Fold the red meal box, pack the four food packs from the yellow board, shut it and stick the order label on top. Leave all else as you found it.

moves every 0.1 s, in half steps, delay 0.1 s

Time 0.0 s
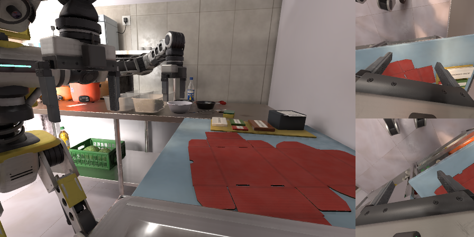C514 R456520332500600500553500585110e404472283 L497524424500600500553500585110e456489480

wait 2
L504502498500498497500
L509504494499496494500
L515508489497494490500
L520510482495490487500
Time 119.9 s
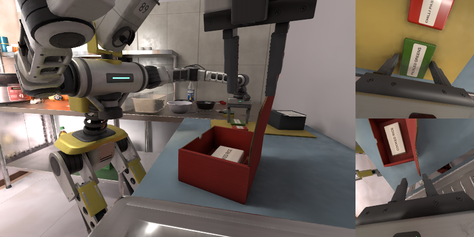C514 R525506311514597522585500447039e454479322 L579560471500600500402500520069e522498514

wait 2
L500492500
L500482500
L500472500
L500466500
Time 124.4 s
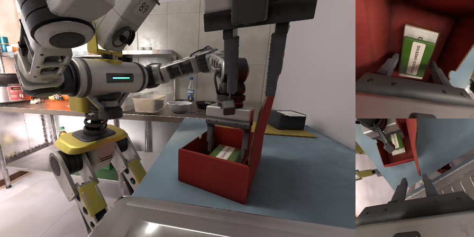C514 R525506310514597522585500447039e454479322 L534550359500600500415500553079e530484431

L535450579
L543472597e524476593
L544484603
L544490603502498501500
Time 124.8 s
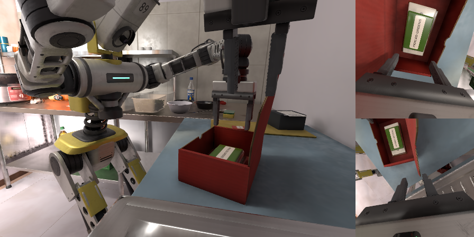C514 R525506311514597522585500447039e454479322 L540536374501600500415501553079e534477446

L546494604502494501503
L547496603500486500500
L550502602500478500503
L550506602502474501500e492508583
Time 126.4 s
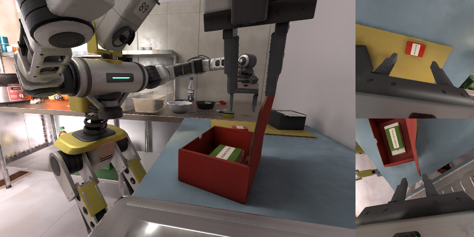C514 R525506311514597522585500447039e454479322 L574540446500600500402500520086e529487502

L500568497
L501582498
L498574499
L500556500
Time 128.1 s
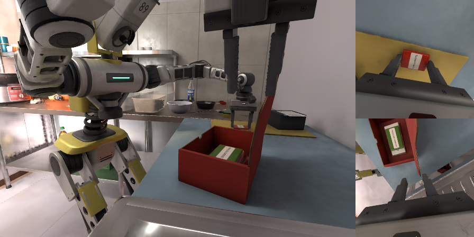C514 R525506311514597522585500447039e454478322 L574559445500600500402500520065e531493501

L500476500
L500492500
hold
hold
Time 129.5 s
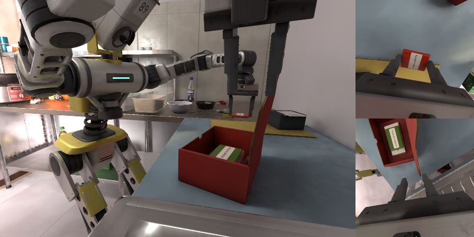C514 R525506311514597522585500447039e454479322 L561539417501600501407501537065e536481482

L450488405499520502500
L450486405500518500500
L449492402500514500500
L449498402498508499500
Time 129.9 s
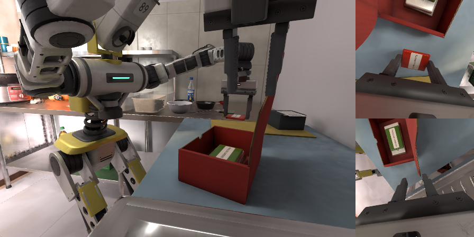C514 R525506311514597522585500447039e454479322 L550536396501600501414500551065e537477463

L451502404
L454504403e482494408
L457512405e477500408
L462524412e476512414
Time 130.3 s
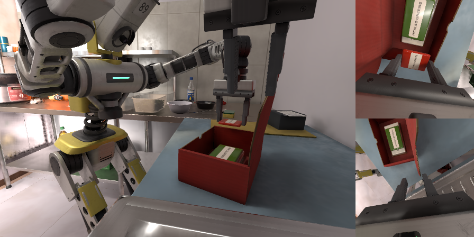C514 R525506311514597522585500447039e454478322 L539537374501600501415500553065e533477443

L473548424
L482568443
L492556470
L499532492497500500514
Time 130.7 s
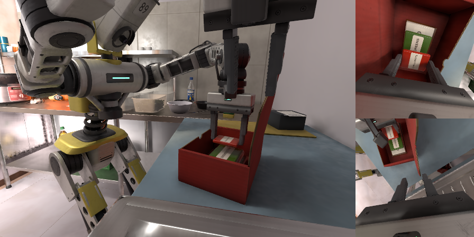C514 R525506310514597522585500447039e454479322 L533548359501600501415500553065e530483430

hold
L502504501500500500500
hold
hold
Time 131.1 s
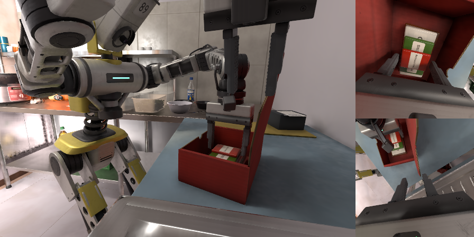C514 R525506311514597522585500447039e454479322 L533550359500600500415500553079e530484430

hold
L506452509499500502496
L512406521496500502482
L526402546491500506500
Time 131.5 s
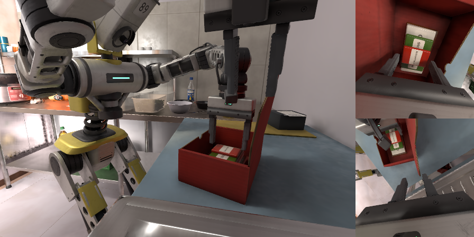C514 R525506311514597522585500447039e454479322 L535540361500600499415501553061e530480434

L542424569486500510485
L551434580485500511500
L552438582485500511488
L557440575482500512500e511496591
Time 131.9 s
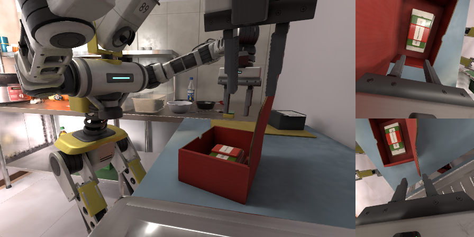C514 R525506311514597522585500447039e454479322 L545524377492599487415500553034e536476455

L567444568481500513504e505502575
L583454545477500515500
L598466521473500517505
L595476504476500517500
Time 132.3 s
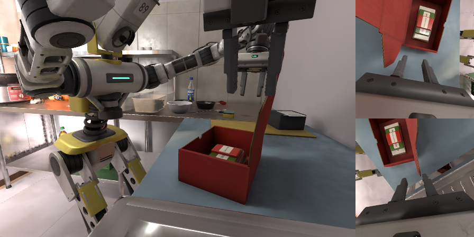C514 R525506311514597522585500447039e454479322 L563514388481593469415500553043e537479465

L578482497481500513500
L545492495488500506500
hold
hold
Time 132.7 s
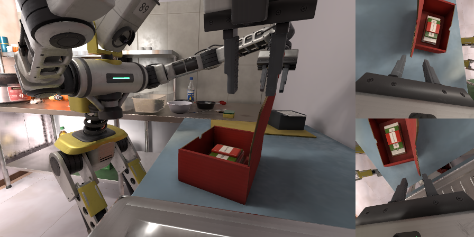C514 R525506311514597522585500447039e454479322 L574512387475588460415500553043e538482458

hold
R505522503 L497526488500500500500
R510546507500500500503 L492548477500502500495
R514556508 L491546479
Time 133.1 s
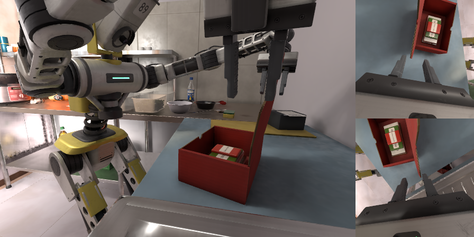C514 R526511311514597522585500447040e454481320 L573517385475588461415500553038e539484458

R513552509 L490530486500502500462
R507540507498500499496 L496514495
R504530505
R502516504
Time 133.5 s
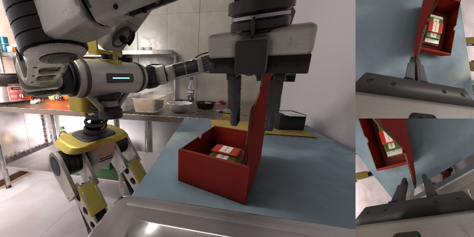C514 R528520313514597521585499447038e453486318 L572521383475588461416500554002e539486458

hold
hold
R501500498500500500462
hold
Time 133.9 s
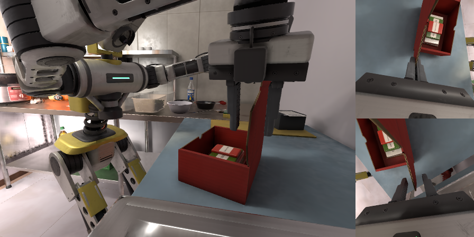C514 R528521313514597521585500447008e452486317 L572521383474588461416500554002e539486458

R500500500
hold
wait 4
R504500498
hold
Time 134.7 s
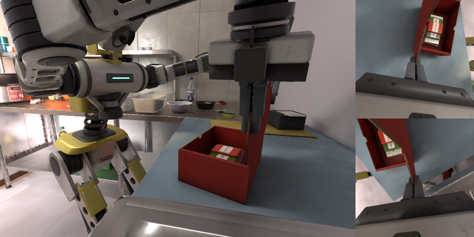C514 R528521313513597522585500447002e453486318 L572521383474588461416500554002e539486458

hold
hold
R493500507500524500500 L489502505500474500500
R483500513500548500500 L476504510500446500500
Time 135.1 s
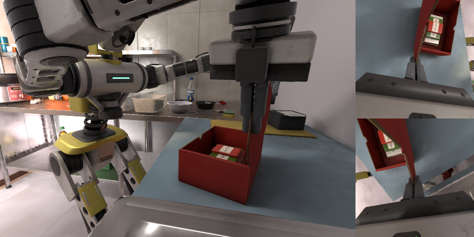C514 R528521314515597521581501441002e451486316 L571521384477589459412499548002e539485461

R478500524500568497500 L463504510500428497500e491476595
R478500531500580500500 L458504507500418500500e483466579
R482500536501582498500 L456504500500418500500e477456553
R488500538500580497500 L457504494498422499500
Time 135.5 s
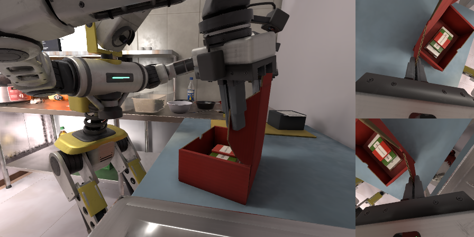C514 R523521319525596509537499407002e439485309 L562521385505588453400501491002e536479479

R492500539500578497500 L458504490498422499500
R498500540500578497500e500470510 L463506483498420499500
R501502540501578496500 L464506479498420499500
R507502539499576494500 L467506477497424498500
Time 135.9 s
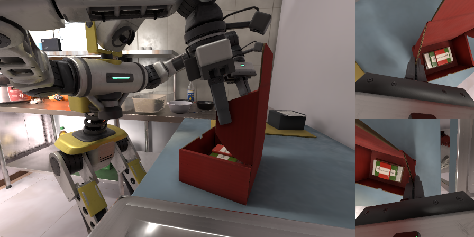C514 R521522328528596493478499402002e438479310 L553521382532587462423501436002e532468475

R509504536499570492500 L472508477493430495500
R503508527496550485500 L479512485490450490500
R496512519492528480500 L483516496487472483500
R487520515484512474500 L484524506484486474500e488484486
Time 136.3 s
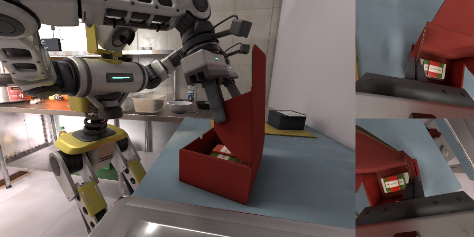C514 R522523334533592478443501418002e440476312 L548523379552580470452499412002e528461465

R481526513479504468500 L482532512480494466500
R477528511477498467500 L484534516481500464500
R481528509478498469500 L488532513484502467500
R488522506485498477500 L491526509487500476500
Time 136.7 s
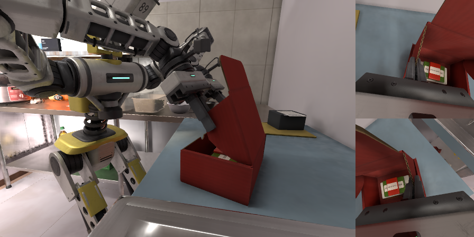C514 R518529337555575463443502418002e434478309 L544530382570558459451497413002e528461462

R492514504492500487500e497502498 L495516504493498485500
R496506502496500495500 L499508502497498493500
hold
hold
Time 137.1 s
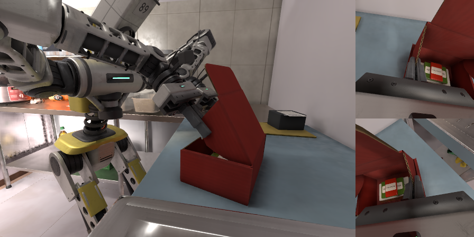C514 R517531337561569461444502417002e434478308 L543532382574551457451497413002e529463459

R501500498502502501514
R501498498
R491486506
R477468515499498502500
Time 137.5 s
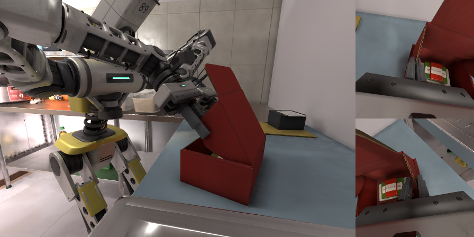C514 R517531337560569460443503418016e434478308 L543532382574551457451497413002e529463459

R458442524493484510500
R447418529486466520505
R450406526478446531500
R460404518471430541513
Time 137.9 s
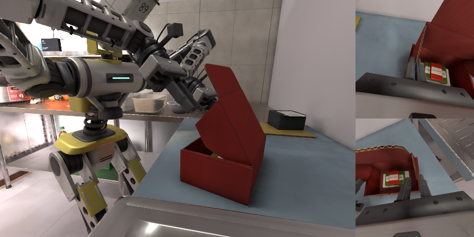C514 R507516342560573466459491409021e427472309 L543532382574551457451497413002e529463459

R486408517469422547500
R514414518469420547518e519462528
R538420520467418546500
R552426517467418546517
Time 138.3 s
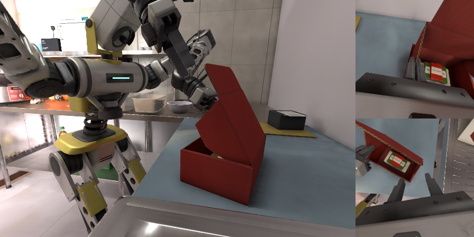C514 R507494347546586481531464412052e426462314 L543532382574551457451497413002e529463459

R577450513472432539500
R601480506480448528516
R608500501483462520500
R603504497487470515500
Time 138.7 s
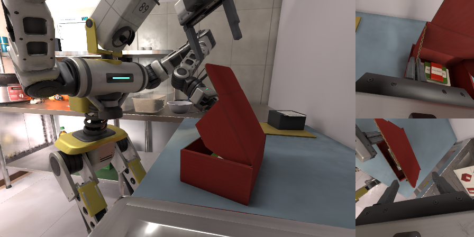C514 R527487349532593483572465440085e448460329 L543532382574551457451497413002e529463459

R583504498490478510500
R544504497492488504500
hold
R502500497
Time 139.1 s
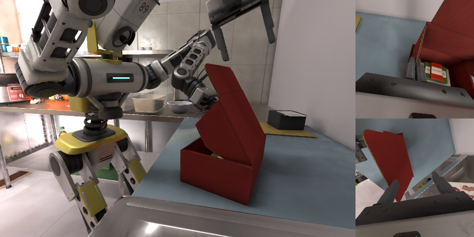C514 R537488349529594482580466450085e457462339 L543532382574551457451497413002e529463459

hold
hold
R488526506
R475552514500502500500
R470558518
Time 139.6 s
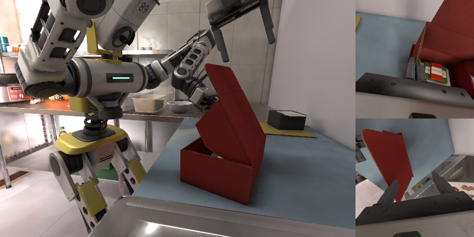C514 R537490349529594481580465450085e456462337 L543532382574551457451497413002e529463459

R472552519
R477558515
R486566510500500500490
R493570507
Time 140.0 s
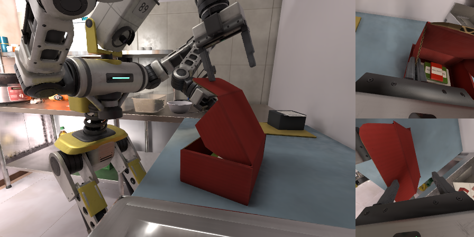C514 R530503354529594481579465450085e452466328 L543532382574551457451497413002e530463459

R494568505500500500472e497518483
R498562503
R504550498
R504536498500500500500
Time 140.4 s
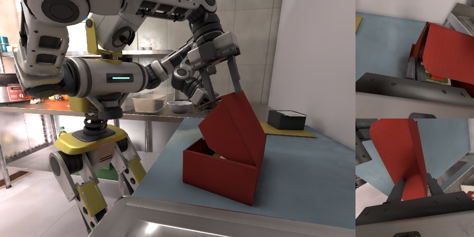C514 R529516355529594481579465450055e452470325 L543532382575551458452497412002e529463459

R502520497498500499500
R502512497498500499497
R502512497
hold
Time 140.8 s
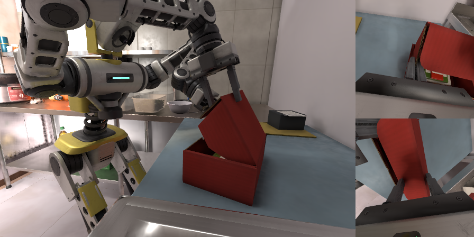C514 R529518354531593481579464450055e452470325 L543532382575551458452498412002e529463459

hold
R506512495499498502500 L498500499500500503512
R509512494499496502500 L496496502
R506512495500496500500 L481486509e490484507
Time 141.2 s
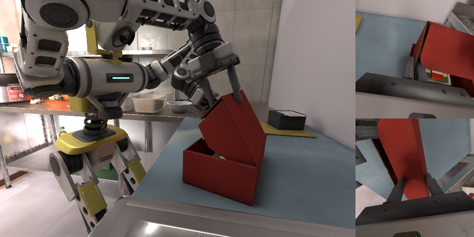C514 R530518354531593481579463451054e452471325 L543532383574552458452497412014e529463459

L467474518e485474511
R500512500500500497500 L454466526500500500500e481470516
R497512500496500495500 L460466533502500501504
R491520506490500486500 L520470537509500509500
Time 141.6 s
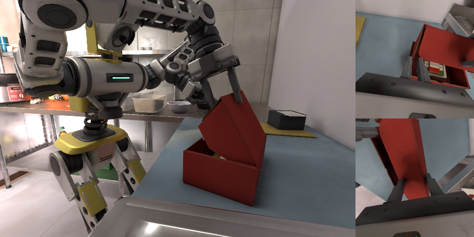C514 R529520354534592480579461452053e452471324 L534525388574552458452497413018e526457463

R484526508485502477500 L586480544515502513503e515538624
R483532510481502472500 L602486560525510503500e522570631
R483536510482500470500 L586490576535520486500e513580620
R486536510483500473500 L581490580544528470500e502582604
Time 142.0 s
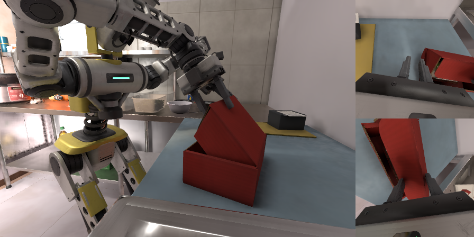C514 R526526356551580469568440458053e448470322 L553521401571560462445513417021e528469490

R488532506486500478500 L577492575544528463500e493582589
R495520504492500487500 L548496547529518474500e493552551
L516498516
hold
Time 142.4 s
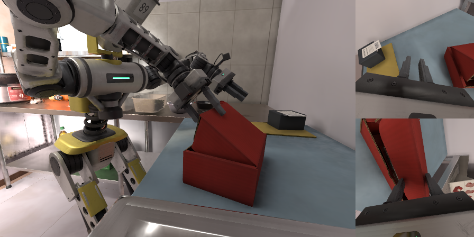C514 R524530358560572464561430463053e449470322 L563520411576554464439540431021e527481502

R503504500500500500500
hold
hold
R502514497502498504500 L533498533522514483504
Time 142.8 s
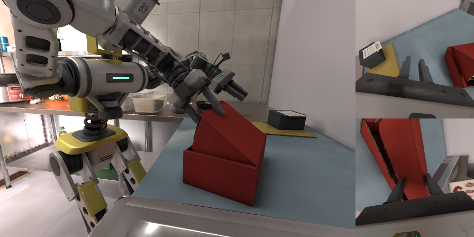C514 R524530358560572464561430463053e449470322 L563520411576554464440540431021e527481502

R501526496505496511500 L567494568542526466505e470564570
R502528494516498529500 L581496580548530460500e460582580
R503522495528500547505 L584498575550530462500
R503516495535502562500 L591498562547528465500
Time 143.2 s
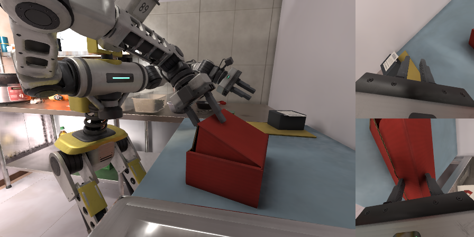C514 R524534357544586474574449457058e450473321 L580518427582544465444574463026e519495517

R503514500538500567514 L599502551544526470503
R493514507537498558500 L601504545543524471500
R483514513527498544500 L599504541541524473500
R485520511514500525500 L588502536535520476500
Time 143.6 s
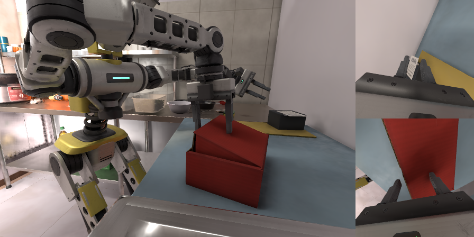C514 R522537358504600498586496450072e457480324 L601519437584538462459591500029e517499520

R491526506 L572502530528516481500
R496526502 L540502516517510490500
R500520500 L512500504
R500512500500500500503
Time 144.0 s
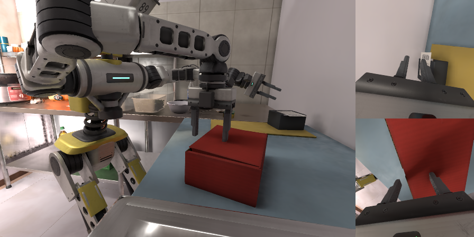C514 R521542359500600500586500449072e458483324 L611520442585536460468593515029e518498518

R500504497501500498478
R506480485510506490500
R513456468521514481474
R520460448531524470500
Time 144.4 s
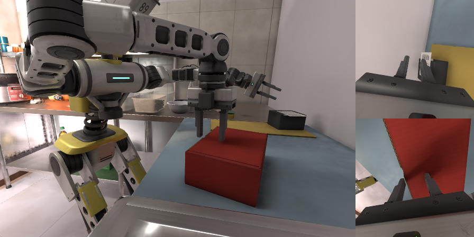C514 R522538355508599507583497445031e453483319 L611519441585536460468593515029e518498518

R527480435540530462482
R528490429545532458500
R528488429543530460487
R524488436538526464500
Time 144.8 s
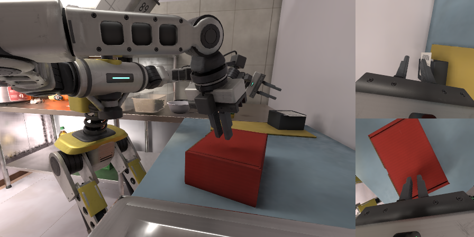C514 R528534340541586532567495426000e436493305 L611519441585536460468593515029e518498518

R520490448529522469500e447532474
R512494469517514483500e468518487
Re491510496
hold
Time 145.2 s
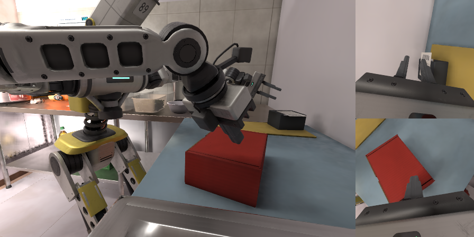C514 R531532333556574538558498419000e429497302 L611519441585536460468593515029e518498518

hold
hold
R500500500
L505518496
L512548494
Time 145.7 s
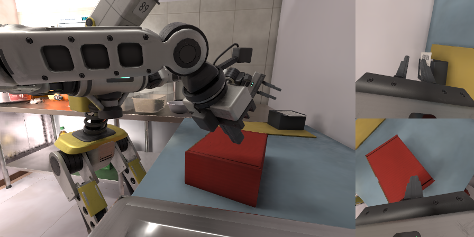C514 R531532333556574538558498419000e429498302 L611520441585536460468593515029e518498518

L520570492e519514484
L525574489
L530564485
L534544483
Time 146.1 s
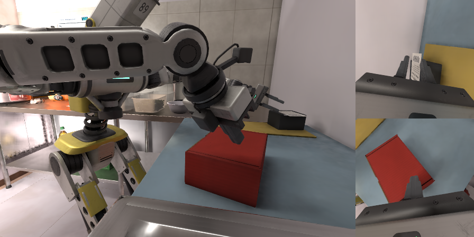C514 R531532333556574538558498419000e429498302 L617536439585536460468593515029e524500513

L529530487
hold
hold
hold
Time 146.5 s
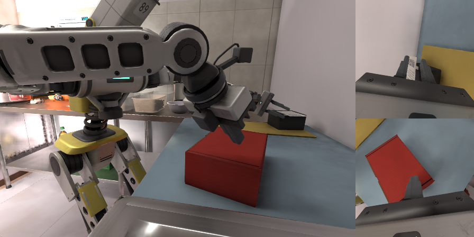C514 R531532333556574538558498419000e429498302 L621540437585536460468593515029e527500509

L500500500
L504502498
L519504491e512510487
L532504486
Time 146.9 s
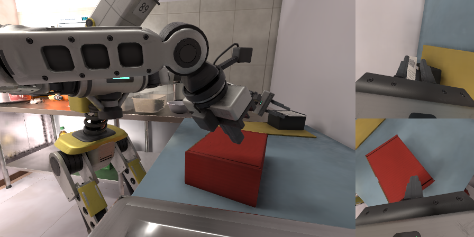C514 R531532333556574538558498419000e429498302 L623540436585536460468593515029e528501508

L532506486
L525500489500500500483
L512494494
L504490498500500500487
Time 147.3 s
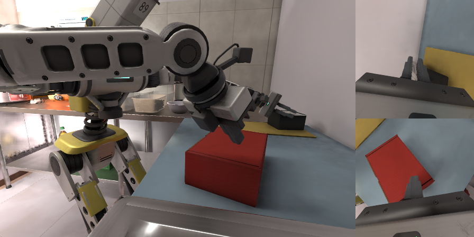C514 R531533333556574538558498419000e429498302 L628540434584536460467593515012e531501503

L500492500
L504494505
hold
hold
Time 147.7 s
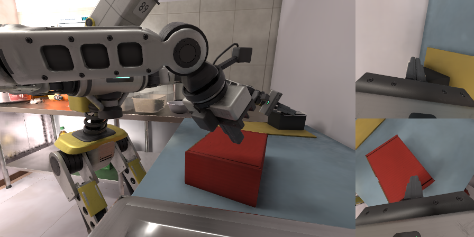C514 R531532333556574538558498419000e429498302 L628539434585536461467593515000e531501503

hold
hold
hold
hold
